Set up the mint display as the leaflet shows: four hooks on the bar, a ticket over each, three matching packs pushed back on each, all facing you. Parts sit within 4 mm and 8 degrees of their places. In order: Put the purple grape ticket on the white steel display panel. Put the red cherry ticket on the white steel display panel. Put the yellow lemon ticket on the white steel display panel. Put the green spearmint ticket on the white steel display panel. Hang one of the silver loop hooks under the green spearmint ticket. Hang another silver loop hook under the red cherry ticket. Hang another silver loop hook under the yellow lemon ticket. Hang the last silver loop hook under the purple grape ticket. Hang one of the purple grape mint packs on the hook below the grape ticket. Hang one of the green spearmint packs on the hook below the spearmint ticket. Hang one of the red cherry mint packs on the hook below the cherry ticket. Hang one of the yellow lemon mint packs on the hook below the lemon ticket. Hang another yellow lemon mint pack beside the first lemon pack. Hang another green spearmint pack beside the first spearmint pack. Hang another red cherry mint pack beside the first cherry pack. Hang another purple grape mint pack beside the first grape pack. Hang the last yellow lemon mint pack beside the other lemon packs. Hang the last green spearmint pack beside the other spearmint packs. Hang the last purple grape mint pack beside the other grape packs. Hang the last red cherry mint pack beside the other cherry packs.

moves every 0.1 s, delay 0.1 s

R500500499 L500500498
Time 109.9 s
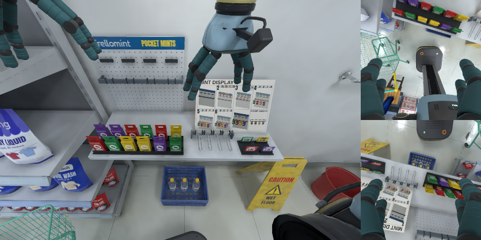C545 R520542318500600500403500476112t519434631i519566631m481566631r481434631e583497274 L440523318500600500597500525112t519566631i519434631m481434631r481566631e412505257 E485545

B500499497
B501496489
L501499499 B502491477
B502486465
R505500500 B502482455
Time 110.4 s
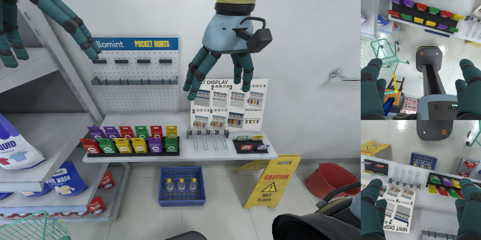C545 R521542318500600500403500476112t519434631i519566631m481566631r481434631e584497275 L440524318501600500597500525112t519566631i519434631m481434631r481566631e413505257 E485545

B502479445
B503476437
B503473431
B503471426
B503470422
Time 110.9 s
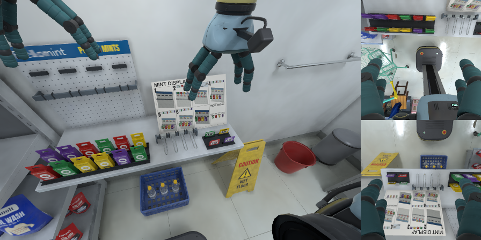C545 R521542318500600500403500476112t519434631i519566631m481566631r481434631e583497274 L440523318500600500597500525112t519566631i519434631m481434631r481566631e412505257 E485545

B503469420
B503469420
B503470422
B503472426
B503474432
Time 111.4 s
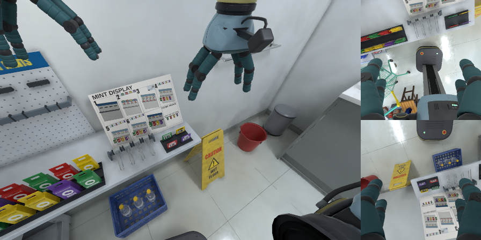C545 R521542318500600500403500476112t519434631i519566631m481566631r481434631e583497274 L440523318500600500597500525112t519566631i519434631m481434631r481566631e411504256 E485545

B503477439
B503480448
B502484458
B502488468
B501492479
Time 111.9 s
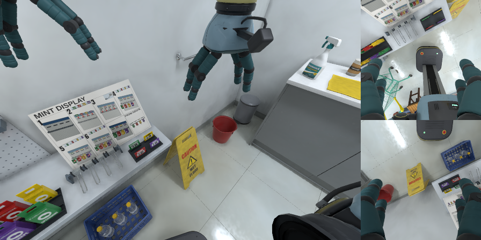C545 R520542318500600500403500476112t519434631i519566631m481566631r481434631e582497274 L440523318500600500597500525112t519566631i519434631m481434631r481566631e411505256 E485545

B501496491
hold
hold
hold
hold
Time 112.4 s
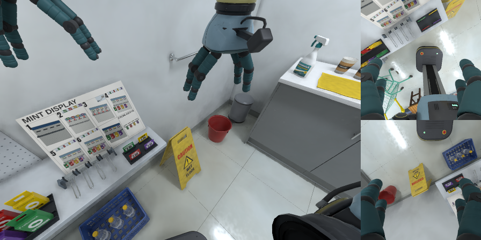C545 R521542318500600500403500476112t519434631i519566631m481566631r481434631e583497275 L440523318500600500597500525112t519566631i519434631m481434631r481566631e412505257 E485545

hold
hold
hold
hold
R500501499 L500502498
R500507499e499508501 L500508498e501508501
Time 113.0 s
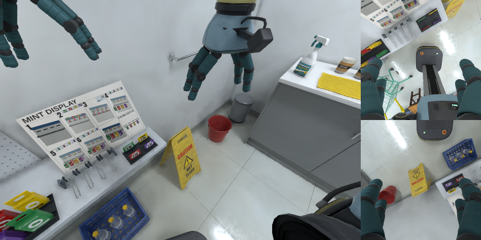C545 R521542318500600500403500476112t519434631i519566631m481566631r481434631e583497274 L440523318500600500597500525112t519566631i519434631m481434631r481566631e412505257 E485545

R500517499e499517501 L500516499e501518501
R500526498e499525501 L500525499e500526501
R500531499e500528501 L500531499e498529501
R500531499e500528501 L500532499e498529500
R500528499e500528501 L500529498e500528501
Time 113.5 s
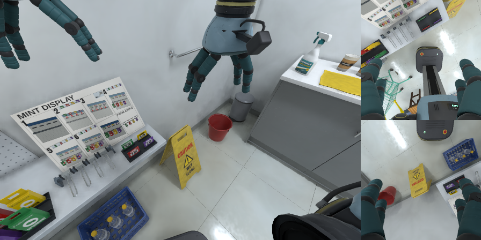C545 R520543318500600500403500476112t519434631i519566631m481566631r481434631e583499275 L440525318500600500597500525112t519566631i519434631m481434631r481566631e411506257 E485545

R500521498e498527500 L500521498e504526502
R500512498 L500512498
hold
hold
hold
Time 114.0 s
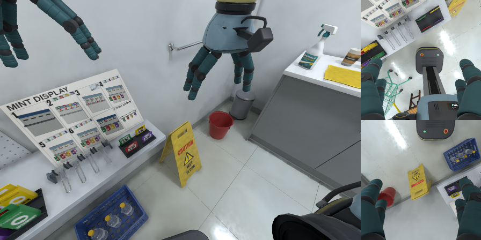C545 R520542318500600500403500476112t519434631i519566631m481566631r481434631e583497274 L440523318500600500597500525112t519566631i519434631m481434631r481566631e412505257 E485545

hold
L500500499 E507499
E529498
E561495
E595492
E623490
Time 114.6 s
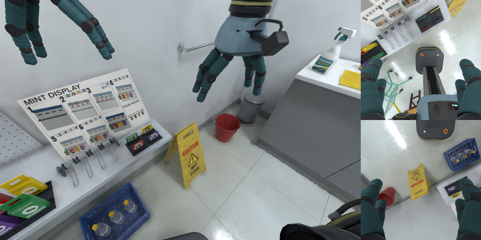C544 R533542314500600500400500490112t519434631i519566631m481566631r481434631e588498261 L454524326500600500599500510112t519566631i519434631m481434631r481566631e417505269 E494544

E639489
R500500499 E641488
E630489
E605491
E571494
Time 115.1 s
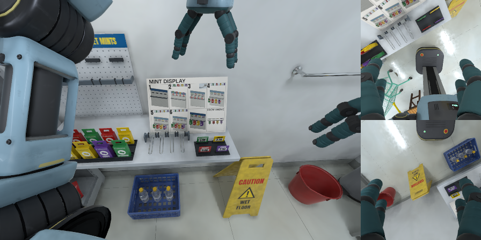C541 R580543271500600500418500557112t519434631i519566631m481566631r481434631e588499195 L527525331500600500582500443112t519566631i519434631m481434631r481566631e462506312 E534541

hold
hold
hold
hold
hold
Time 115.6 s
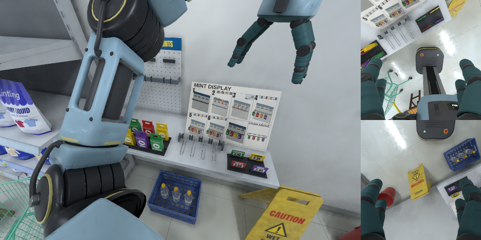C540 R586544255500600500430500571112t519434631i519566631m481566631r481434631e580499179 L545525324500600500570500429112t519566631i519434631m481434631r481566631e478506318 E545540

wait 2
L500501499
L507505498499497498500
L519513496496493495500
L534523492493488490500
L548533487489483487500
L561541481483476484500
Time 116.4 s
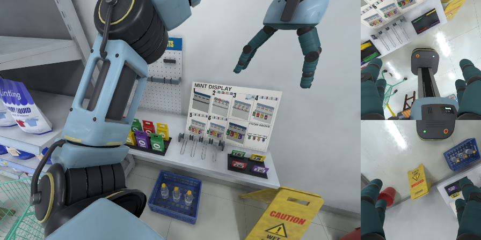C540 R586544255500600500430500571112t519434631i519566631m481566631r481434631e580499179 L553530323506600495576492436112t519566631i519434631m481434631r481566631e481509319 E545540

L572547473476470482500e521531517
L580550465468463481500e522538520
L584549458459457481500e522544521
L585545453450452484500e521547519
L582539452440449488500e520553518
